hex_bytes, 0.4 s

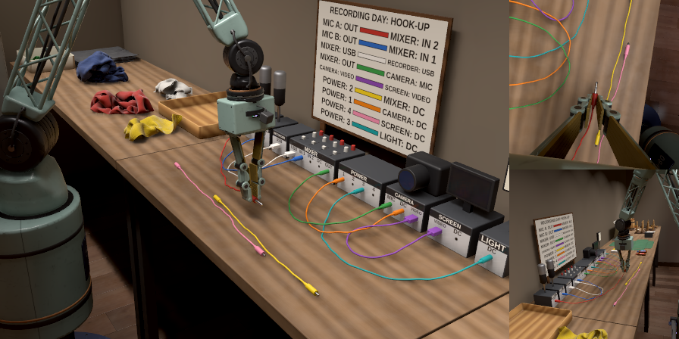R -2 613 1279, 7 99 -9, -83 1 -55, 12. Base. Camera 686, 0 40 92, 100 -1 0

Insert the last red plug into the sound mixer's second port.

6BD5FC7668517FA480FB9800800800
